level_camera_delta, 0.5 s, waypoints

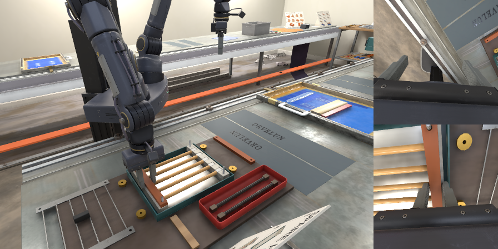R -134 486 539, 0 100 0, -84 1 -55, 27. L 149 213 1111, 0 100 0, -13 0 -99, 110. Base. Camera 544, -1 48 88, 100 3 0

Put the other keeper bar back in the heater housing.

R500482500499500500511 L500500499500500500500 B500500501
